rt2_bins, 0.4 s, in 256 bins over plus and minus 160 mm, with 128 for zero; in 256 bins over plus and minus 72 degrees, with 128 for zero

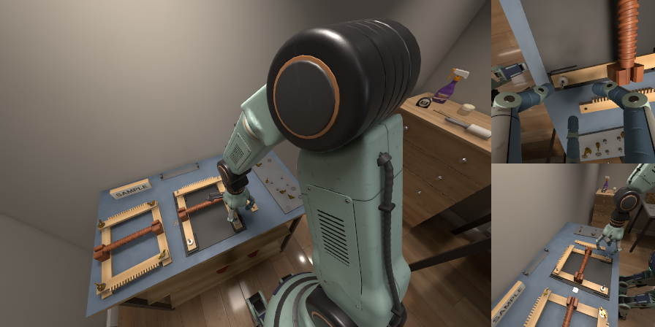R 345 74 92, 0 0 -100, 74 -68 0, 63, tips 0 -39 146, 35 20 147, -34 20 147. Base. Camera 43 177 710, 61 -28 -74, -42 -91 0

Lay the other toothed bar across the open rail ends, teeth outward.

0 179 92 131 128 128 84 141 128 128 128 128 128 128 128 128 128 128 128 128
